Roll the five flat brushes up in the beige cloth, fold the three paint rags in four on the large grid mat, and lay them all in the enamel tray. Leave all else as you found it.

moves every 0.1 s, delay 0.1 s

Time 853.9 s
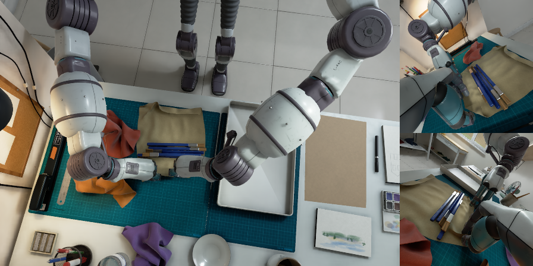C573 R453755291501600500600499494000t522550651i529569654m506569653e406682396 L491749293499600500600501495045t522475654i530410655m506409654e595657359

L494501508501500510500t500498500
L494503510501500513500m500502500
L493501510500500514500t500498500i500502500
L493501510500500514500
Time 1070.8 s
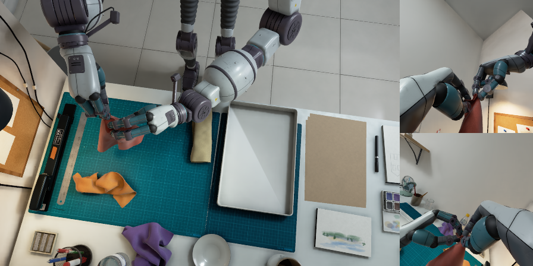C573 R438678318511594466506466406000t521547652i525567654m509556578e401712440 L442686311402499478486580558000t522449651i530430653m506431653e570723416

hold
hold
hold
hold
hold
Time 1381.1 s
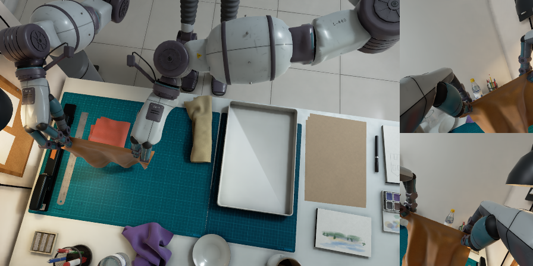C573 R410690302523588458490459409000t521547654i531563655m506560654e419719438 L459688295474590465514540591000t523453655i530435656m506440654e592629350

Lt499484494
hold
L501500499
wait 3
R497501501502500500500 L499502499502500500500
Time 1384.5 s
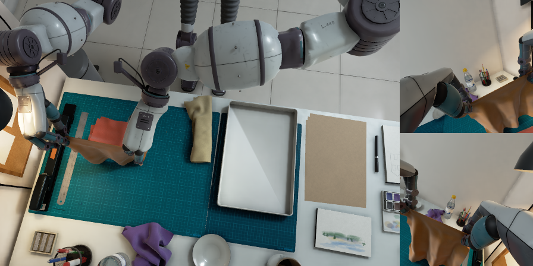C573 R405696305519596477489479403000t521548654i531563655m506560654e413715433 L454695298476596484514520597000t524453654i530436655m506441654e585629349

R496508490501500500500 L499509489
R497508490501500500500 L499509489501500500500
R497508490502501500500 L500509489501501499500e496500499
R497508490 L500508489e496499499
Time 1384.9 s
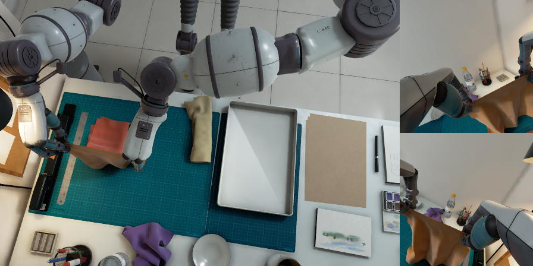C573 R404700301519596479489481402000t521548654i531563655m506560654e413714431 L453699293477596485514518597000t524453654i530436655m506441654e583631348

R497508490501500500500 L500508489501500500500
R497509489 L500511488
R496509488 L499511487501500500500
R496510487501500500500 L499511486
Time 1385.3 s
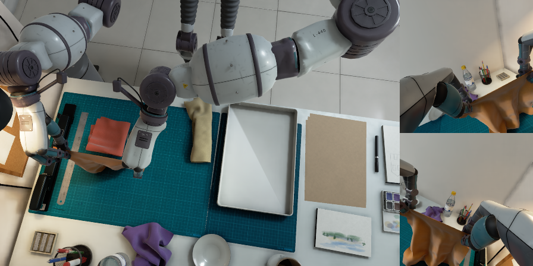C573 R404703297519596481489483402000t521548654i531563655m506560654e413713428 L453702290477596487515517597000t524453654i530436655m506441654e581631348

R496510487 L499511486
R497510487 L500511486500500500500
R497510488 L500512486501500500500e493503500
R497509488501500500500 L500511486e493502500
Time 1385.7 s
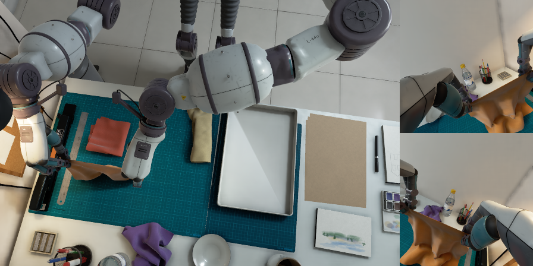C573 R403708291519597482489484402000t521548654i531563655m506560654e414711425 L452707284477597488515515598000t524453654i530436655m506441654e578634348

R496510487 L500511486
R496511487 L500512487500500500500
R497511487 L500512486
R496509487500501500500 L500510485500500500500
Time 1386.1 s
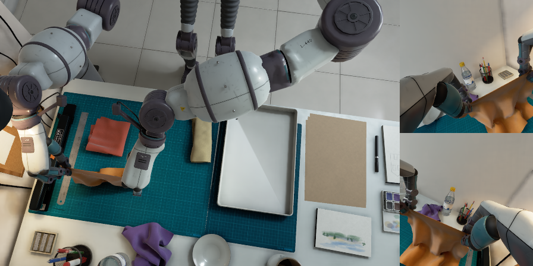C573 R402713286520597484489486402000t521548654i531563655m506560654e414709422 L451711279477597490515514598000t524453654i530436655m506441654e575635348

R496510487 L500510486501500500500
R496509487501500501500 L499510486
R496509487501500501500 L499511485
R495509486 L500511484500500500500t499484495e489502499
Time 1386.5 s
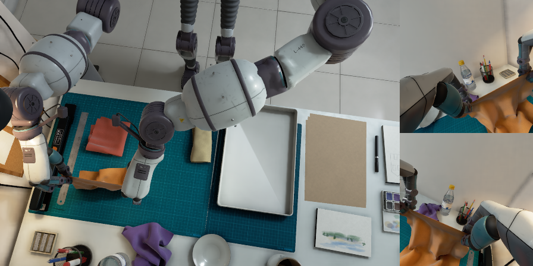C573 R402717281519597485489487402000t521548654i531563655m506560654e415707418 L450715274477597491515513598000t524453654i530436655m506441654e571638348

R496510486501500500500 L500511485501500500500
R496508486 L500509485
R496508486 L500510485
R496510487501501500500 L500511485500500499500
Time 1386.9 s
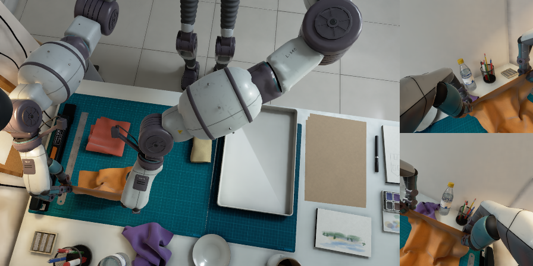C573 R401720276520597486489488401000t521548654i531563655m506560654e415704414 L449719269477597492515511598000t524453654i530436655m506441654e567639348

R495509486 L499510485
R495508486 L500510484501500500500
R496509487 L500510486
R497505492500500500500 L501506490
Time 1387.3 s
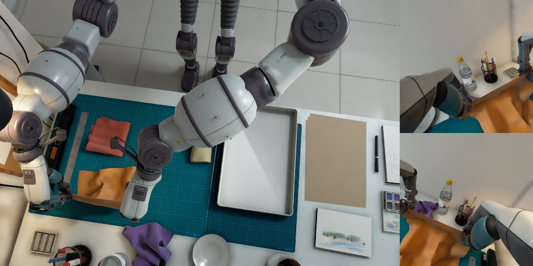C573 R400725269520597487488489401000t521548654i531563655m506560654e416701409 L448723262478597494515510598000t524453654i530436655m506441654e561641348

hold
hold
R498498500
hold
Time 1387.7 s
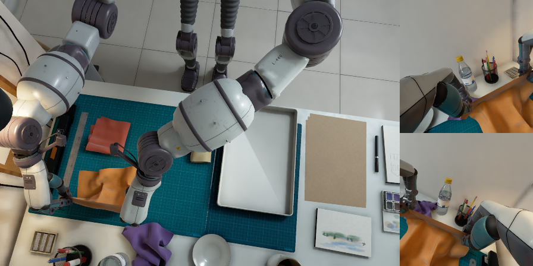C573 R400726267520597488489490401000t521548654i531563655m506560654e416700407 L448725260477597494515510598000t524453654i530436655m506441654e559642349

hold
R498503496 L502505495
R497506493499500501500 L502508491499500500500
R496507490 L501510489498500500500
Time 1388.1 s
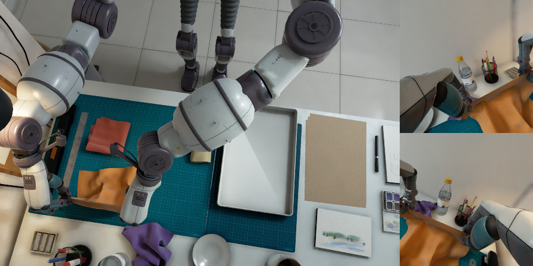C573 R399726267520597487488490401000t521548654i531563655m506560654e416700407 L448725260477597494515510598000t524453654i530436655m506441654e559642349

R496508490499500501500 L501509489
R496507490498500500500 L501508489e491502501
R496508491 L502508488498499500500
R495507491 L501508489
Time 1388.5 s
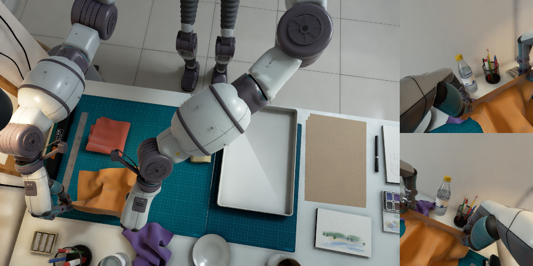C573 R399730263519597486489488401000t521548654i531564655m506560654e417698404 L447729256477597493515511598000t524453654i530436655m506441654e555645349

R495507491498500501500 L502509489498500500500
R496507491 L502509489
R496508492 L502510490498500500500
R496507492498500500500 L502509491
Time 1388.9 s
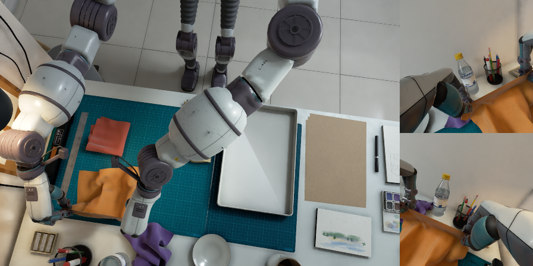C573 R398733259519597484489486402000t521548654i531564655m506560654e417696402 L447731252477597491515513598000t524453654i531436655m506441654e550647350

R496507493 L503509491498500499500
R496508493 L502509490498500499500
R495506492499501501500 L502509491498500500500
R495508492498501501500 L503510491498500500500
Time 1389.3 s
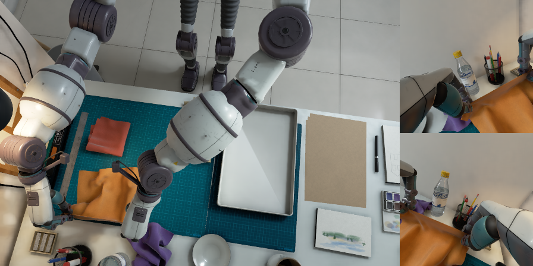C573 R398737256520597483489485402000t521548654i531564655m506560654e417693399 L446735248477597489515515598000t524453654i531436655m506441654e546649352

R496507493 L503510491
R496504496
L504502496499499500500
hold
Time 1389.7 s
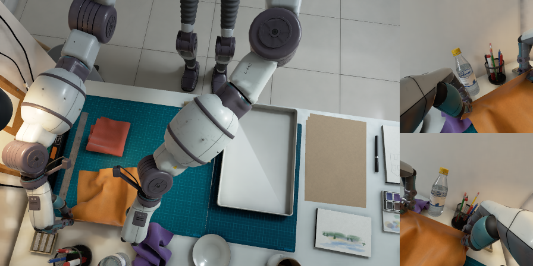C573 R397740253519596481488483402000t521548654i531564655m506560654e418691397 L446738246477597488515516598000t524453654i531436655m506441654e542652353

hold
hold
R497499500
R497498500 L504500498
R497492500 L504494498
